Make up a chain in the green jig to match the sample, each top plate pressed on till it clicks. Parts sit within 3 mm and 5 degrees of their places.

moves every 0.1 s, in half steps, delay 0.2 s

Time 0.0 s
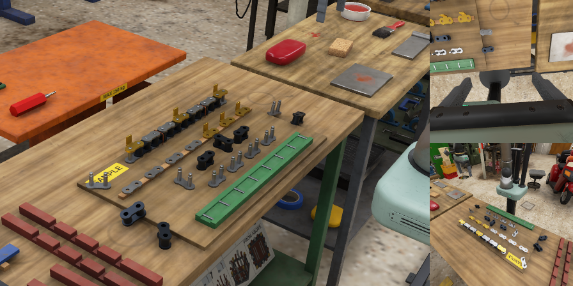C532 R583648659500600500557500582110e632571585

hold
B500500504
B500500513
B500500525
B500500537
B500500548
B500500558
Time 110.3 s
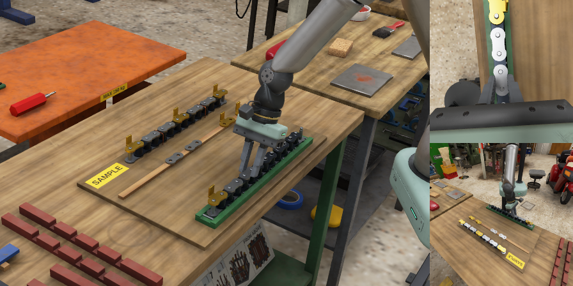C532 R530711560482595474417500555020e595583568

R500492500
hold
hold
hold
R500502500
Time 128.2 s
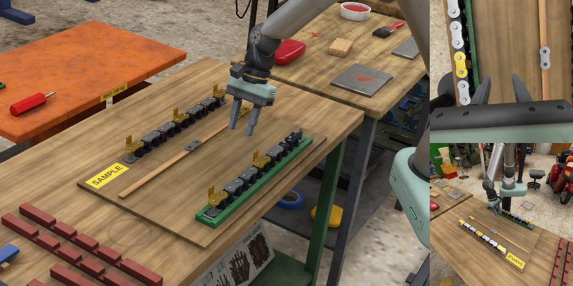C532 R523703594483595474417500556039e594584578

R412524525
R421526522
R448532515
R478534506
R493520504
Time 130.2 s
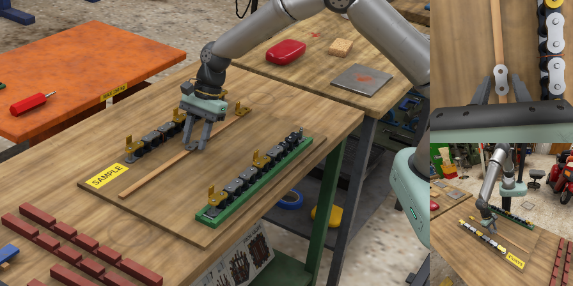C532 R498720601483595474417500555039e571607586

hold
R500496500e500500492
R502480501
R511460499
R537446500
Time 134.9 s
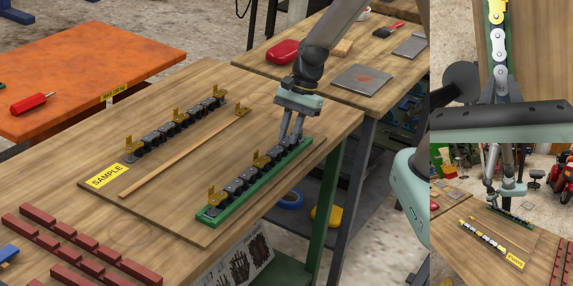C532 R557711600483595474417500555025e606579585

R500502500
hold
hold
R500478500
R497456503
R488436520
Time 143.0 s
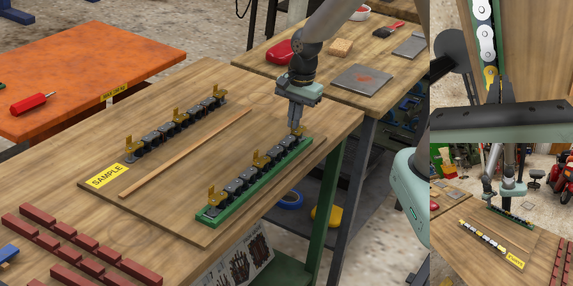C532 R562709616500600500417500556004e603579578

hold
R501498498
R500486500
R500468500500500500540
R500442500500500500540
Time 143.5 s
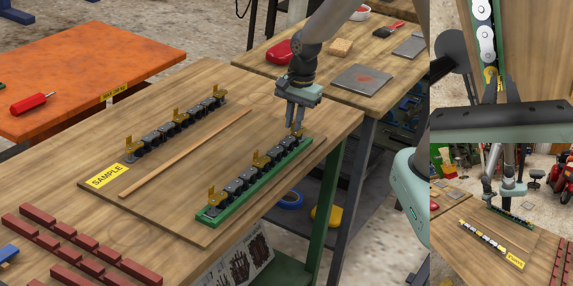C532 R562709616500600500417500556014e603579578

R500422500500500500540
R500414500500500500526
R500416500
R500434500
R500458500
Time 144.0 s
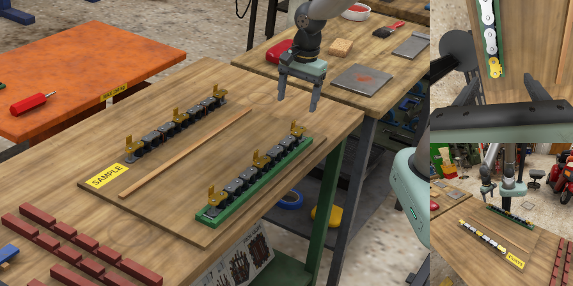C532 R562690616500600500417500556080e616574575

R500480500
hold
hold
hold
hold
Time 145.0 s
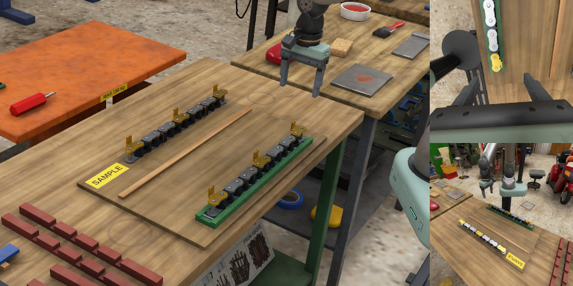C532 R562682616500600500417500556080e623571574

hold
hold
hold
hold
hold
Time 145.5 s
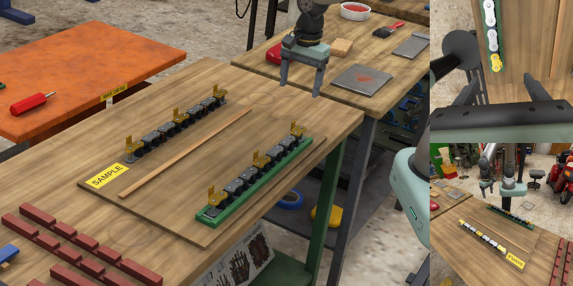C532 R562682616500600500417500556080e623571574

done
